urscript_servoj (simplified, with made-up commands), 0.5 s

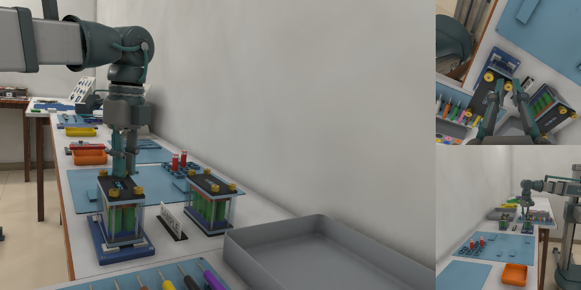R joints 67 97 51 51 0 -97 80, 266 -515 914, 0 0 -100, 54 -84 0, 14. Torso joints 586. Base. Camera -307 -379 1086, 84 -50 -19, -50 -86 9
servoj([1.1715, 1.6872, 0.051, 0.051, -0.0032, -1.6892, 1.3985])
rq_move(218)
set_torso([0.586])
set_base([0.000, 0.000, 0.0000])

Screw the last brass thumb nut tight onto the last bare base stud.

servoj([1.1712, 1.6872, 0.051, 0.051, -0.0002, -1.6904, 2.6088])
rq_move(228)
set_base([0.000, 0.000, 0.0002])
